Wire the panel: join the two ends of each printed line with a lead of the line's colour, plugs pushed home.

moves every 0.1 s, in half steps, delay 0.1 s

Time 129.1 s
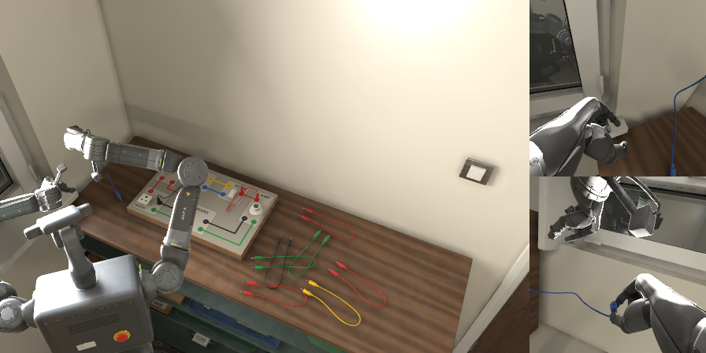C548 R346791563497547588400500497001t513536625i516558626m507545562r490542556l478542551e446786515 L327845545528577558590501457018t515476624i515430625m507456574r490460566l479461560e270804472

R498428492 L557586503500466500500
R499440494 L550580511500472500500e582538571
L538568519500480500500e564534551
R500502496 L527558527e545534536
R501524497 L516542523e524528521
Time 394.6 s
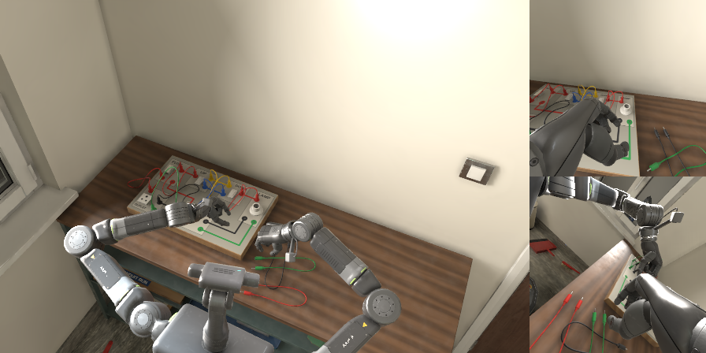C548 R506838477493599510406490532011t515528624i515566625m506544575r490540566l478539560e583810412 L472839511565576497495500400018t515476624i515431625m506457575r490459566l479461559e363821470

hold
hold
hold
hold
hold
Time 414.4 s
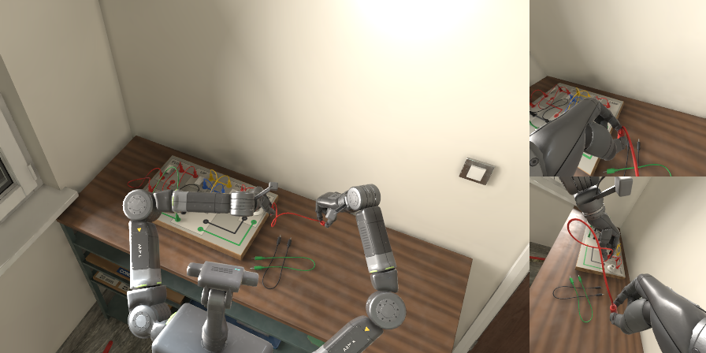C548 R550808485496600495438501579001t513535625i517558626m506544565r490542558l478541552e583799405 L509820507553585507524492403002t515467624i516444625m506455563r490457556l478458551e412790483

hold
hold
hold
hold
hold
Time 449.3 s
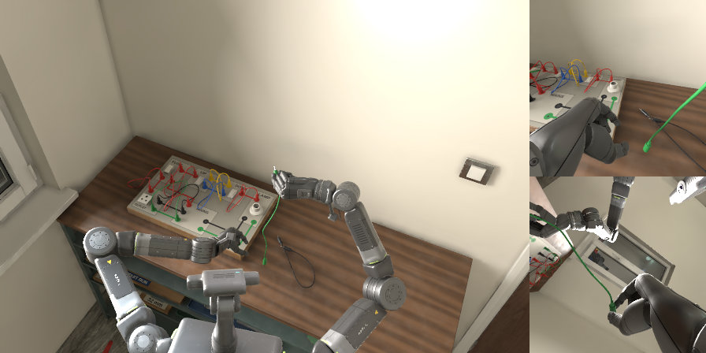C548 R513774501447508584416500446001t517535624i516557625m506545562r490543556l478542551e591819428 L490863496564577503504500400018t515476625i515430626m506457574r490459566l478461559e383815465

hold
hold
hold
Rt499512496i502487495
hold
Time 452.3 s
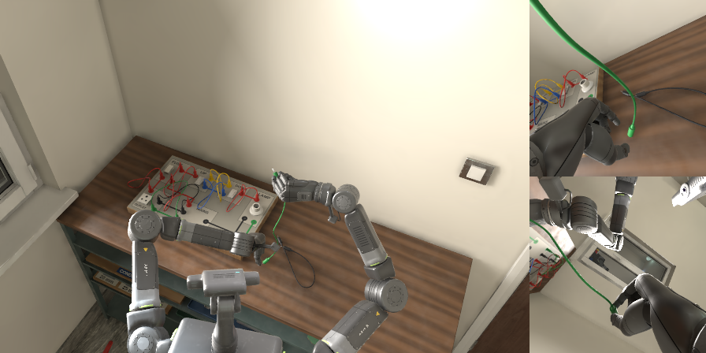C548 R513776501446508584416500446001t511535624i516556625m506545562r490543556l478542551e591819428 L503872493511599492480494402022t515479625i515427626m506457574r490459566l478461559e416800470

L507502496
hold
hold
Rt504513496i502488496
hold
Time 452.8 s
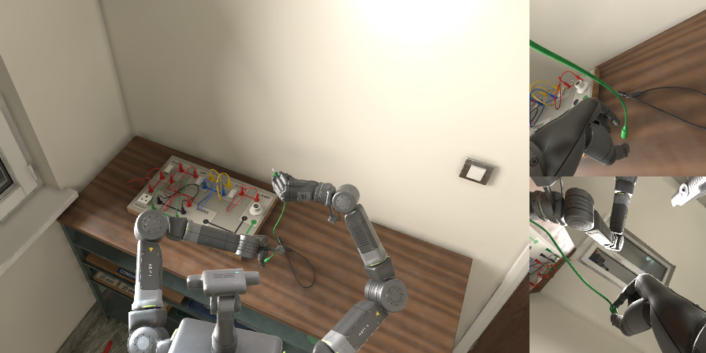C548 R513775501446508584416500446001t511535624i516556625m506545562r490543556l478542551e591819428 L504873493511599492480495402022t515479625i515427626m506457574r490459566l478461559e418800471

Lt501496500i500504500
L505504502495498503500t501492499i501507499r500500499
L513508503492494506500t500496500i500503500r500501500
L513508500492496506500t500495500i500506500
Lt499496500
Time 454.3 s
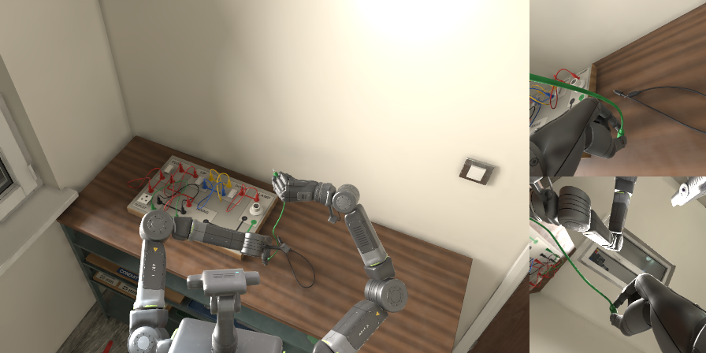C548 R513776501446508584416500446001t512534624i516556625m506545562r490543556l478542551e591819428 L506875493508599488483490402000t515465624i516443625m506457571r490459564l479460557e421801471

Lm500500497r500500497l500500498
Lm500500497r500500497l500500498
Lm500500497r500500497l500500498
hold
Lm500500497r500499497l500499498
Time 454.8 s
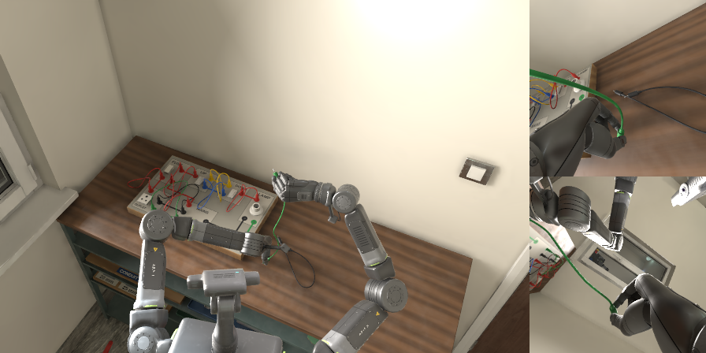C548 R513775501446508584416500446001t512534624i516556625m506545562r490543556l478542551e591819428 L506875493508599488483490402000t515464624i516443625m506456567r490460559l479460554e421801471

hold
R499502498499500498500t503512496i502489496 Lt504475489i505525488m500500497l500499498
R507524496496504497500t503511497i502491497 L497490499t503478491i504522490m500499498r499499499
R514546497493508495500t502510497i501492497 L496482500t503480493i504520492l500499499
R514552497487516491500t502509498 L491472500t503482493i503518492m500499499
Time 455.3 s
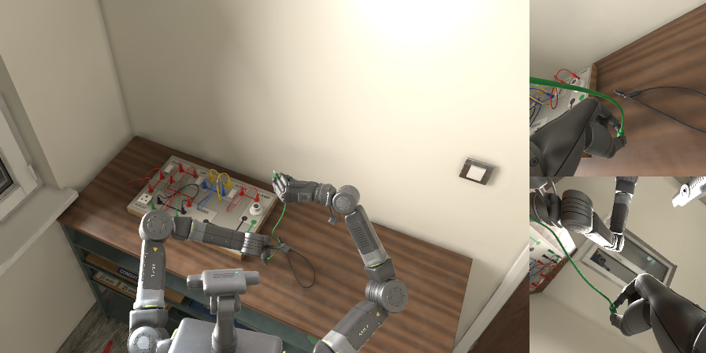C548 R515780501449511585414500448001t512535624i517557626m506545562r490543556l478542551e593821426 L506874493508599488483490402000t515464624i519443626m507455563r490458557l478458551e421801471

R508542498480524488500t502508498i500493498 L489468501t503483494i500518493r500499499
R502532499475528486500t502509498m500500501e514458470 L487464500501498497500t506485495i497517493
R499530503473530487500e506452477 L487462500500498496500t507488497i500514495r500499499
R498530505471530488500t502507498r500500501 L483460502499498494500t506493498i499509496
R497532508472530489500m500500501l501500501 L482458504501498493500t504494498i500507497
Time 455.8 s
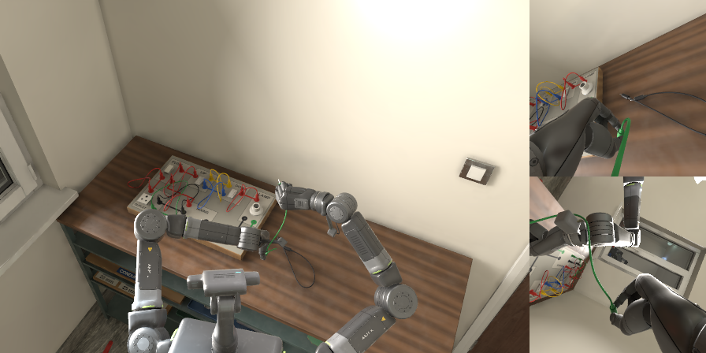C548 R517790502470532590405501468001t513535624i516558626m506545563r490543556l478542551e596814420 L504866493511599488484490402002t517465624i516443626m507455563r490457556l478458551e416798469

R496532511471530492500 L478454505500496491500t502493498i501507498m500500501r500500501e467484488
R496530513471530492500t501507498i501493498m500500501 L476452505500496491500t500492498l501501501
R494528514470530495500 L474450506500496491500
R492528515470530495500 L474452506502496490500
R489528519471530496500r500500501 L470452508501496488500
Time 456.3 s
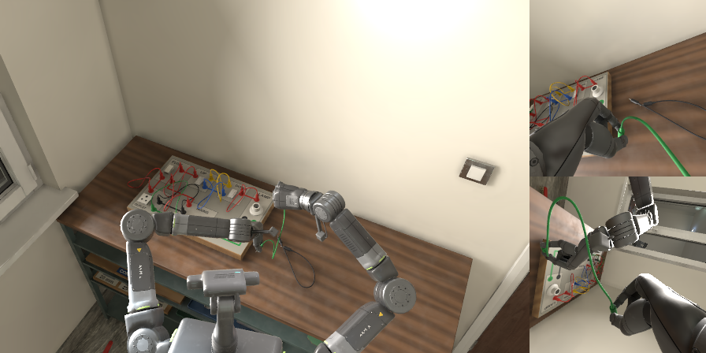C548 R517799505493555584400501492002t513534624i516557626m506545564r490543557l479542552e592805421 L499855495518598489486492401002t517465625i516442626m507455563r490457557l479459552e408795466

R489526519472530498500m500500501 L470454508501496488500
R486526521471530501500 L469456509499496489500
R486526521471530501500l500499501 L469456509500496491500
R487526522471530501500e457470522 L465458511500496491500e460496482
R487524522470530504500 L463458512502496490500t499493498m500500501
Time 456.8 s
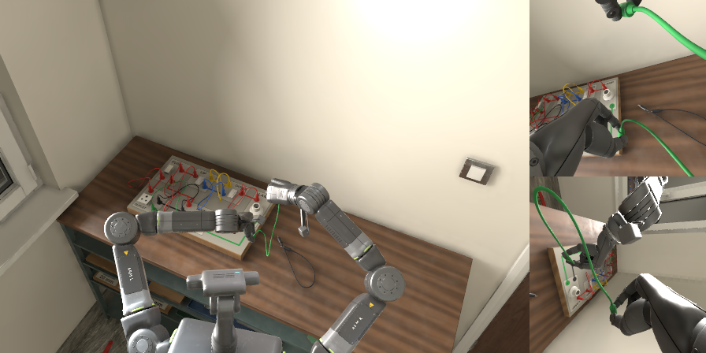C548 R515806510512573567401502516002t513534624i516557626m506545565r490543558l479541553e584798426 L492845498527596490489493401002t517465625i516442626m507455563r490457557l479459552e397794463

R485524523471530505500 L463460512502498490500
R483524524472530507500 L462462513502498490500
R484526526473530509500 L462464514500496491500
R486524525473530509500 L461466515502496490500
R485524523474530511500 L459468516502496490500
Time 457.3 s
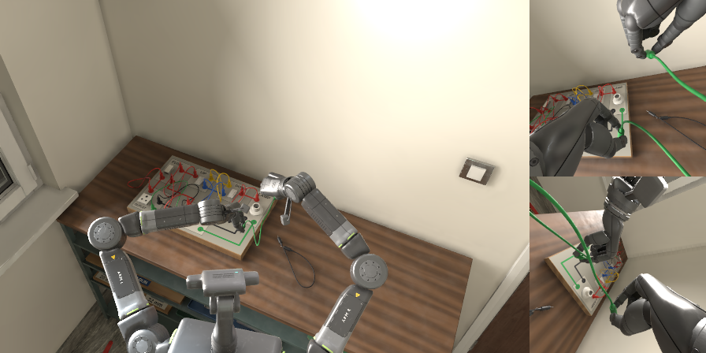C548 R512813516521587544408502539002t513534624i516557626m506545565r490543558l478541553e573794432 L483836502535593492491494401002t516465624i516442626m507455564r490457557l479459552e388796459

R487524522475530513500 L457470517502496490500
R487526522476530514500 L457470517502496490500
R488526524476530514500e458504523 L457474517502496490500e463512480
R487526522477530516500e458506523 L457478517500498491500t500492498i501509497e463512480
R488526521478530518500e462508523 L455480518500498491500m500500499
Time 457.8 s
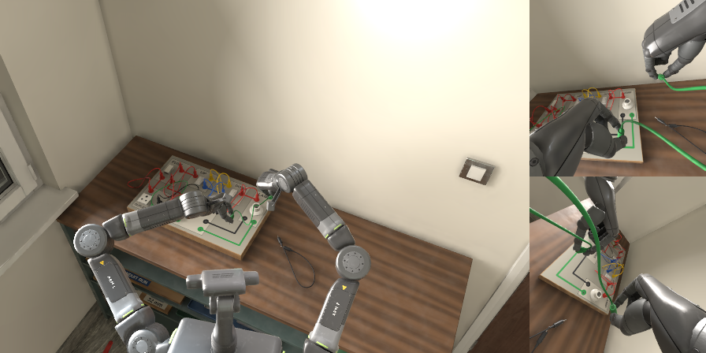C548 R509820521518596520420503560002t513534624i516557626m506545565r490543558l478541553e563795438 L473830507543590494493496400002t516465625i516442626m507455564r490457557l479459552e378799455

R488526520479530520500 L455480518502496490500l500500499
R490528521479530520500 L456482520502496490500t500491497i502509497r500500499
R489530519479530521500t500506498 L454486521502496490500t500490497m500500499l500499499
R491530518479530521500 L454490521502496490500i501510497
R491530518482530522500 L454494521502496490500
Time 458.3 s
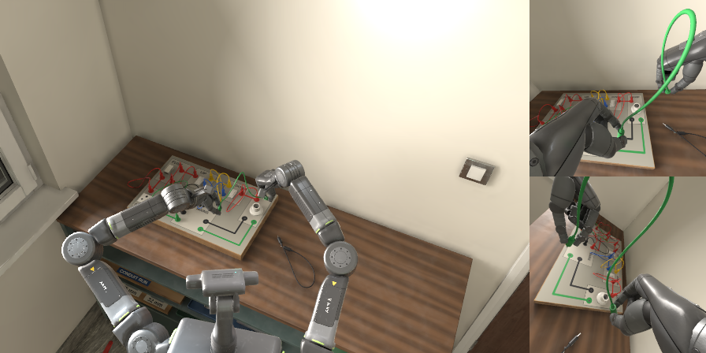C548 R505828526503600499437503578002t512534624i516557626m506545565r490543558l478541553e557799443 L462827512550586496496497400002t515465624i516442626m507455563r490457556l478458551e370804451

R492530515483530524500 L454496521502498490500t501490497
R493530513486530525500 L453498522502498490500i502511496
R493532513486530525500 L454502521502496490500t501489497
R495532512488530526500 L456508520502496490500
R495534512488530526500 L458514519502496490500t501488496i502511496
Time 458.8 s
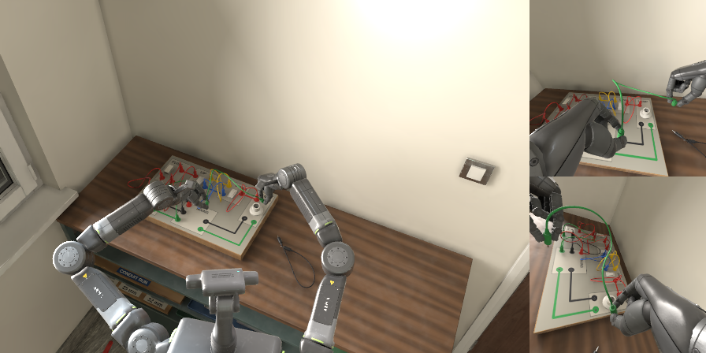C548 R502836529481598488457503590002t512534624i516557626m506545565r490543558l478541553e557805446 L451827518557582498498499400002t515466625i516443626m507455563r490457556l478458551e363810447

R496534509489530528500e522524500 L461520520502498490500
R495536507489528528500e521522501 L466522517503498492500i502512496e481520485
R496536504492528529500 L472528516501498493500
R496536504492530529500 L477530512502498495500
R496538504495530530500 L487534509t502488496i502513495
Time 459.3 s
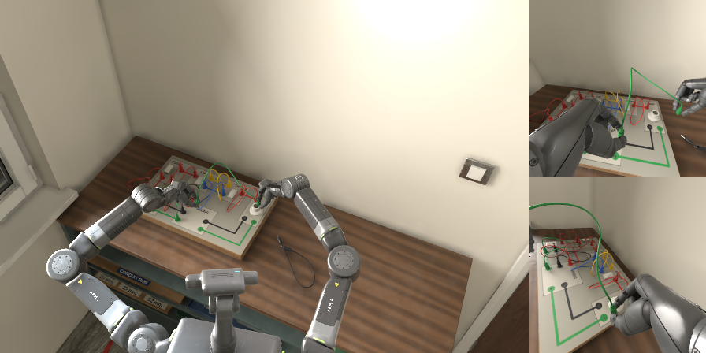C548 R500844532457589488480503598002t512534624i516557626m506545565r490543558l478541553e564811445 L443833523563578500500500400001t515465624i516442626m507455563r490457556l478458551e359816443

R496538504496530529500 L492532506t502487496
R495546503497528526500 L497530504
R494552501498524523500 L500530500i502513495
R492560502e508526503 L504528498i502514495
R492560502501506506500e499524507 L505524497t502486495
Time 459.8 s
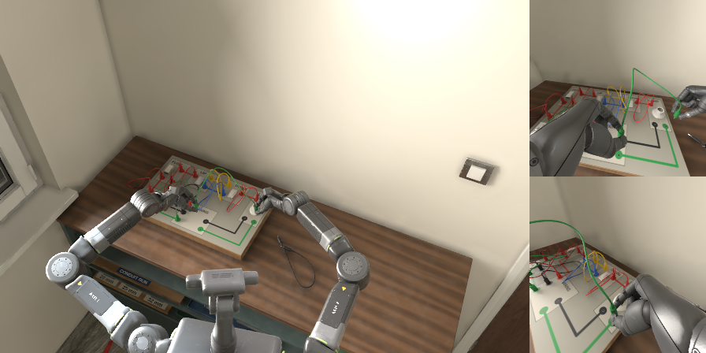C548 R497856533439579497499503600002t512534624i516557626m506545565r490543558l478541553e570817444 L442841524563578500500500400001t516465624i517443626m507455563r490457556l478458551e358819443

R494542501 L505514497
hold
L503496496
hold
hold
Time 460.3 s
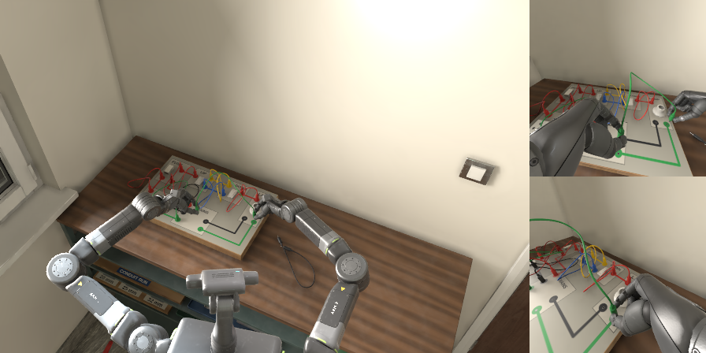C548 R496861534438579498500503600002t512534624i516557626m506545565r490543558l478541553e570819444 L443844524563578500500500400001t516465624i517442626m507455563r490457556l478458551e358820443

R501498497
hold
L504496498
hold
hold
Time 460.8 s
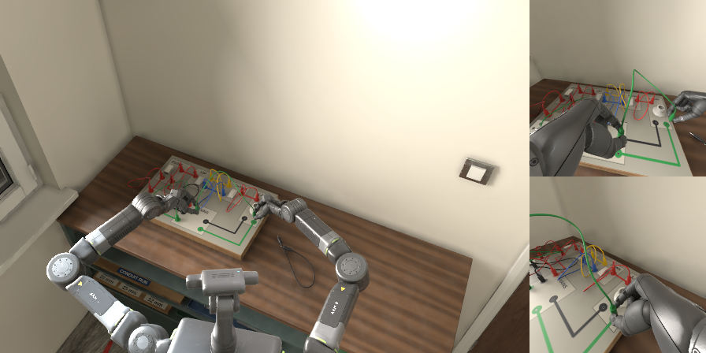C548 R496861534438579498500503600002t512534624i516557626m506545565r490543558l478541553e570819444 L443843524563578500500500400001t516465624i517442626m507455563r490457556l478458551e358820443

hold
hold
R503504496504500507500
R503512496508500512500t502511497i502490496
R503516496508500512500t502513496i502487495m500500499r499500499l500501499
R501512497t502514496r499500498
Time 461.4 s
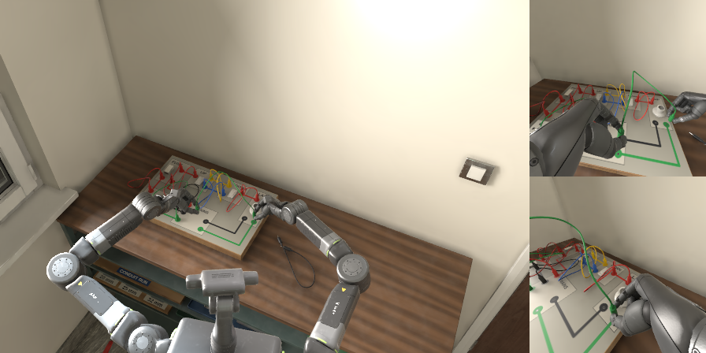C548 R496863534435576500500500600001t512534624i516556625m506545565r490543558l478541553e572822444 L443843524563578500500500400001t516465624i517442626m507455563r490457556l478458551e358820443

R501506497t503514496m500500498
Rl500500499
Rr500501499
hold
hold
hold
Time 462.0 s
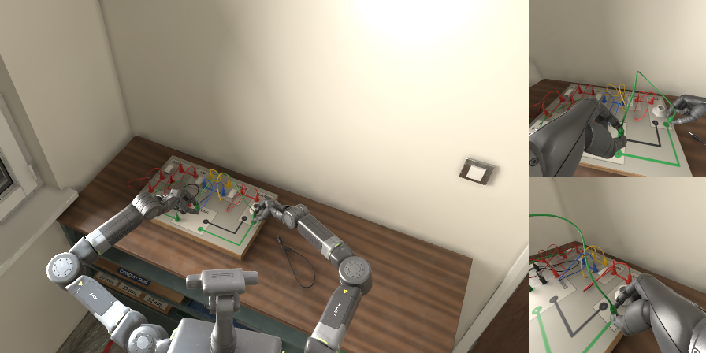C548 R496864534434575501500499600001t512535624i516556625m507545563r490543556l478541551e573823444 L443843524563578500500500400001t516465624i517442626m507455563r490457556l478458551e358820443

hold
R503496496
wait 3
R500498496
R500500496
R500504496
R502506495
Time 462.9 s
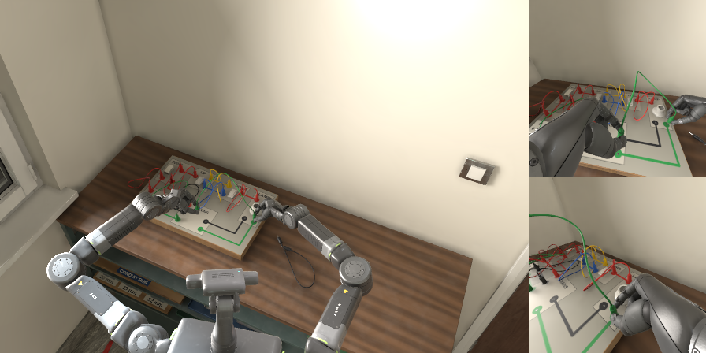C548 R496865533434575501500499600001t512535624i516556625m507545563r490543556l478541551e573823443 L443843524563578500500500400001t516465624i517442626m507455563r490457556l478458551e358820443

R503508496
R501506497
hold
hold
hold
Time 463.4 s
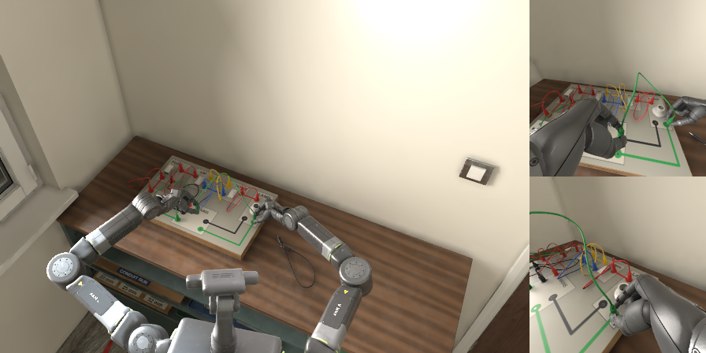C548 R496866533434575501500499600001t512535624i516556625m507545563r490543556l478541551e573823444 L443843524563578500500500400001t516465624i517442626m507455563r490457556l478458551e358820443

R503512496500508500500
R502522495502516499500
R501526493502524499500t503515495i502487495
R500520491500528500500t503519493i503483493
R501522488497532499500t503522492i504481492e475446499
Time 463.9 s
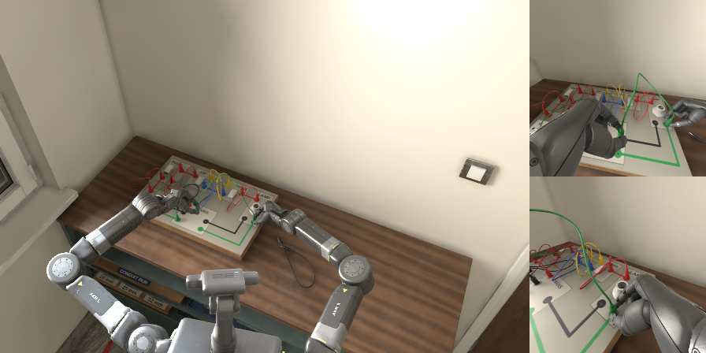C548 R496868533434575509511497599001t514535624i516556625m507545563r490543556l478541551e571815443 L443843524563578500500500400001t516465624i517442626m507455563r490457556l478458551e358820443

R499522489497536499500t502524490i504478490e483476502
R497520490497538499500t502526489i501475488e493502504
R496514491500538500500t503525489i496473486e495516507
R498518492499528498500t506524490
R499518494
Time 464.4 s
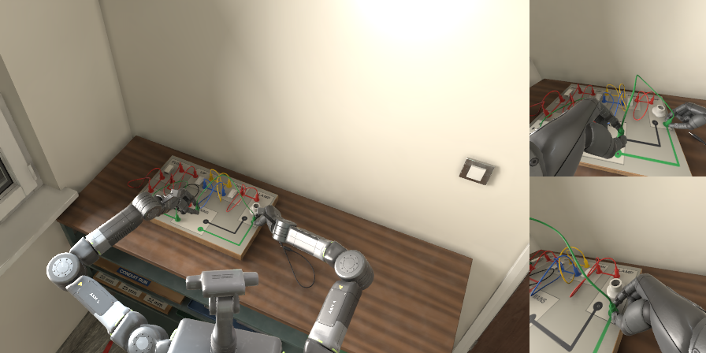C548 R496869532439574527539498592000t511538623i517557626m506545563r490543556l478541551e569813443 L443843524563578500500500400001t516465624i517442626m507455563r490457556l478458551e358820443

R500514496497504499500
hold
hold
hold
R500506496500500500500 Lt503483495i502518493
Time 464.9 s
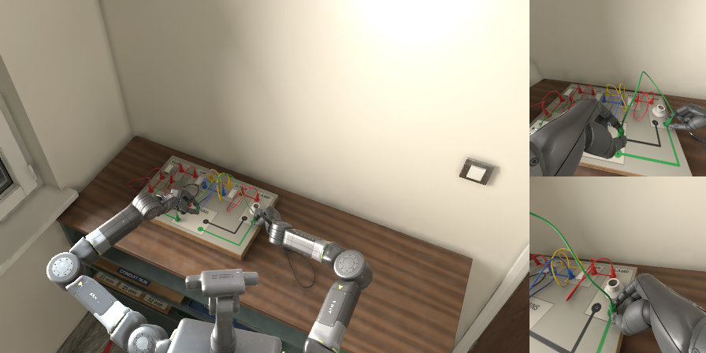C548 R496869533440574529542498591000t512538623i517557626m506545563r490543556l478541551e569813443 L443843524563578500500500400001t516465624i517442626m507455563r490457556l478458551e358820443

R500500496t506519493i503479491 L501500497t504475490i504526488
R503498496502500499500t502507498i501493498 L503520496502500499500t504473489i505527487
R504496496t501500500i501500500 L503542496504500500500t504472488i506528486
R510486493t500499500i501501500 L503560496506500499500
R517472489t500499500i500501500 L503562496507500501500e494514496
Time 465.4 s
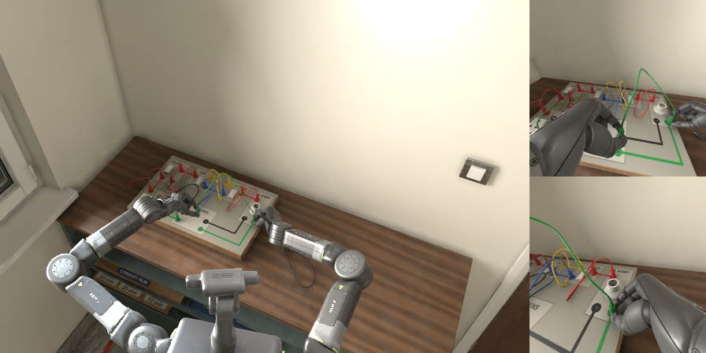C548 R497869532440575529542497591001t512536624i517559626m506545563r490543556l478541551e570812443 L443850524563577502500502400000t516464624i516443625m507455563r490457556l478458551e357822443

R524452486t500498499i500502499 L503560496
R526442485t500494500i499506500m500500502r500499502l500500501e517460476 L503550496504500500500
R518426491t502493501i499507500m500498504r500498503e508454476 L501532497
R508422494m500499507r500498507l501498505e499454480
R501418497t503497501i499502500m500500504r500500504l501499503e492456484
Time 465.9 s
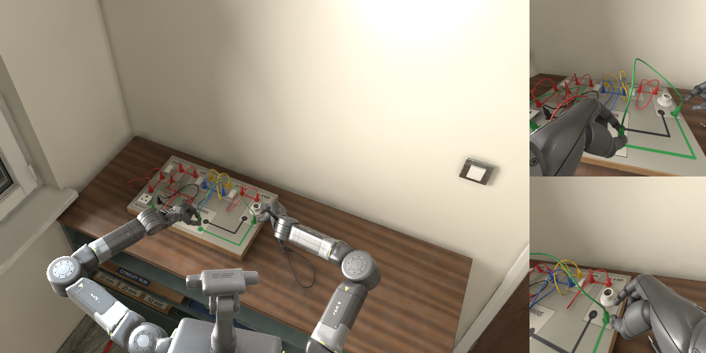C548 R501855530440574530542497591010t513529624i516565626m507543567r490541560l478541553e573803437 L443861524563577504500505400000t516464624i516443625m507455563r490457556l478458551e356824442

R501428497m500500503r500500503l501498505e495464485
R501450497m500500502r500500502l501499504e496478491
Re498492496
Rm500500502r500500502
Rm500500502r500500502l500500501
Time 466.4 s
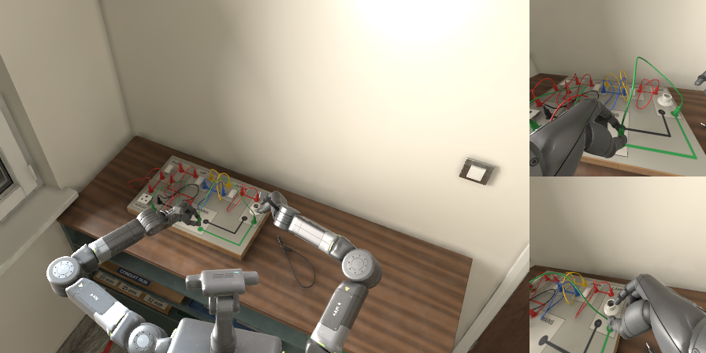C548 R501845530440574530542497591011t515528624i515566626m507543571r490541564l479539559e572798435 L443861524563577504500505400000t516464624i516443625m507455563r490457556l478458551e356825442

Rm500500502
Rm500500502r500499501 L501502497
R501498497m500500502r500499501 L501510497503500501500
L502516499
L502516499
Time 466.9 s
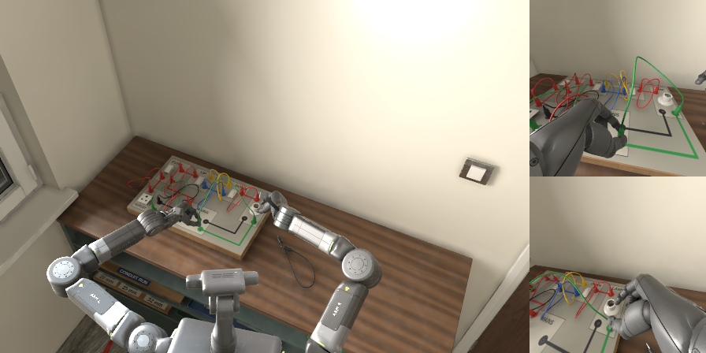C548 R501845530440574530542497591011t515528624i515566626m507543574r490540566l479539559e572798435 L443863524563577505500506400000t516464624i516443625m507455563r490457556l478458551e356825442

L504512498
hold
hold
hold
L501500497t503472488
L499504498
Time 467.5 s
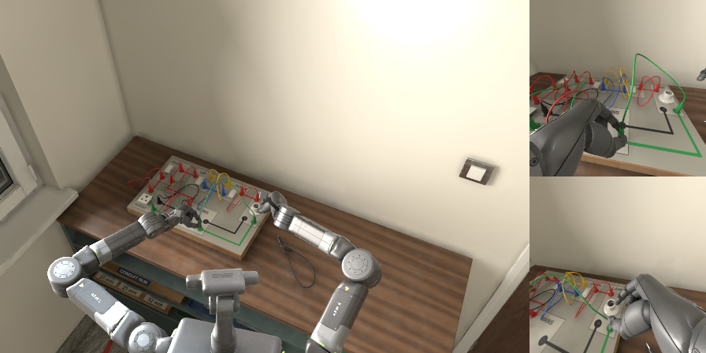C548 R501845530440574530542497591011t515528624i515566626m507543574r490540566l479539559e572798435 L443864524563577505500506400000t516464624i516443625m507455563r490457556l478458551e356826442

L499508498
L502508499
hold
hold
hold
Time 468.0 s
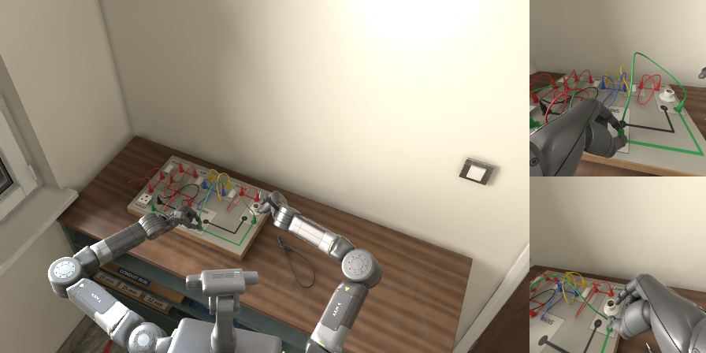C548 R501845530440574530542497591011t515528624i515566626m507543574r490540566l479539559e572798435 L443866524563577505500506400000t517464624i516443625m507455563r490457556l478458551e356826443

hold
hold
L502512499500516500500t500478491i504523490r500499499
L500524500500526500500t499486495i503515494m500500499
L499528498500510500500
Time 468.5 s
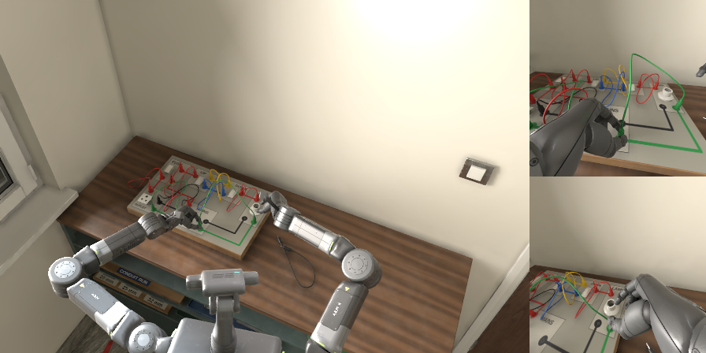C548 R501845530440574530542497591011t515528624i515566626m507543574r490540566l479539559e572798435 L444868524563577499492506400001t517464624i517443626m507455563r490457556l478458551e357827443

L499522494500482500500t499483494i502518493e498492496
L500518491501464502500t499480492i503520491e497492495
L502516490499458503500t499477491i503523490m500500501
L503516492498458501500t500475490i505526488
L501518493498462501500t501473489i506529486
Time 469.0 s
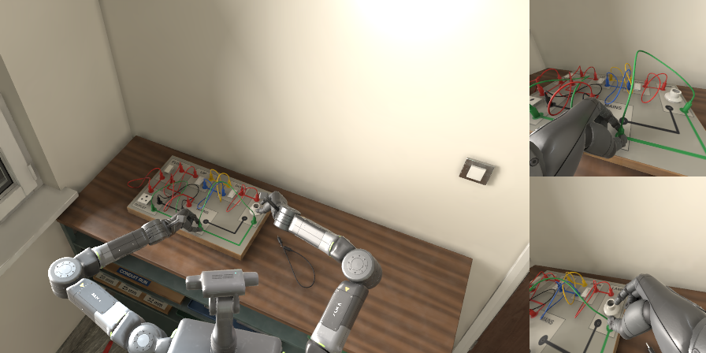C548 R501845530440574530542497591011t515528624i515566626m507543574r490540566l479539559e572798435 L444869524562577515515507401000t516464624i516443626m507455562r490457556l478458551e356826443

L500516496498474501500t501474489
Lt502473488i505528486
hold
hold
hold
L499506498500498500500
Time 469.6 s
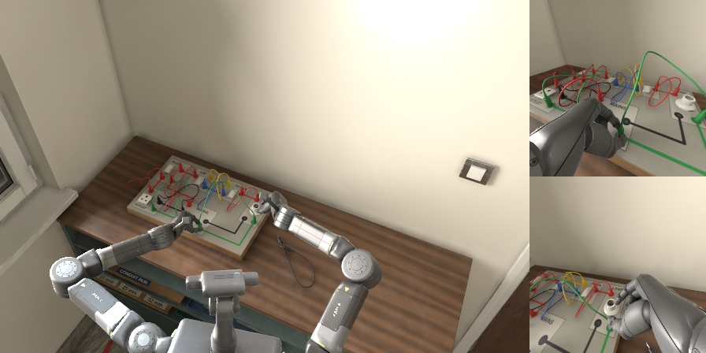C548 R501845530440574530542497591011t515528624i515566626m507543574r490540566l479539559e572798435 L444869524561577521525507404000t516463624i518442626m507455563r490457556l478458551e357827443

L501498497500500500500t501480492i502522490
L501496497t500493498i500508498
Lt500501500i499500500
Lt500501500i499499500
L502498499t500502500i500499500
